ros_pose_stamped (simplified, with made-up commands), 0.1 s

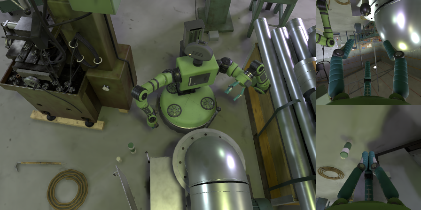R 277 -396 401, 7 -2 -100, 4 100 -1, 3. L 395 85 960, 42 -79 -46, 76 58 -30, 74. Camera 1004 -455 2234, -45 7 -89, 21 98 -3
right_pose: {position: {x: 0.2766, y: -0.3964, z: 0.4008}, orientation: {x: 0.017, y: 0.999, z: -0.007, w: 0.035}}
right_gripper: {position: 0.0031}
left_pose: {position: {x: 0.3945, y: 0.0853, z: 0.9600}, orientation: {x: 0.307, y: 0.796, z: -0.342, w: 0.394}}
left_gripper: {position: 0.0740}

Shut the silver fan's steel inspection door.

right_pose: {position: {x: 0.2766, y: -0.3964, z: 0.3753}, orientation: {x: 0.017, y: 0.999, z: -0.007, w: 0.034}}
right_gripper: {position: 0.0066}
left_pose: {position: {x: 0.3945, y: 0.0848, z: 0.9346}, orientation: {x: 0.307, y: 0.796, z: -0.342, w: 0.394}}
